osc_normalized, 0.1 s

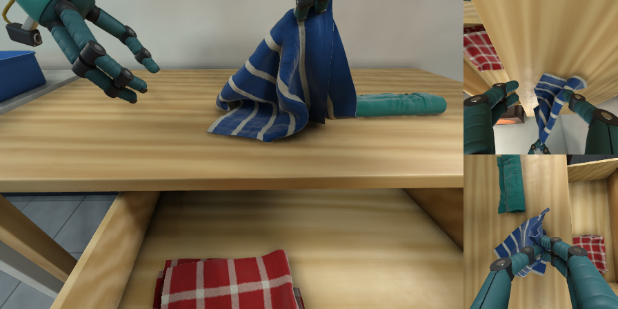R 486 -96 978, 8 -33 -94, -100 0 -9, 0, tips 0 -7 145, 12 4 146, -12 5 146. L 476 134 896, 9 -60 -80, 100 3 9, 70, tips 0 44 145, 12 -43 147, -12 -43 146. Base. Head 0 38. Camera 188 0 971, 79 0 -61, 0 -100 0

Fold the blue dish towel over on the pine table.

[0.047, 0.013, 0.103, -0.041, 0.023, -0.007, 1.00, 0.000, 0.000, 0.000, 0.000, 0.000, 0.000, 0.000, 0.000, 0.000, 0.046, 0.004, 0.031, -0.107, 0.023, -0.013, -0.11, 0.000, 0.000, 0.000, 0.000, 0.000, 0.000, 0.000, 0.000, 0.000, 0.000, 0.000, 0.000, 0.000, 0.000]
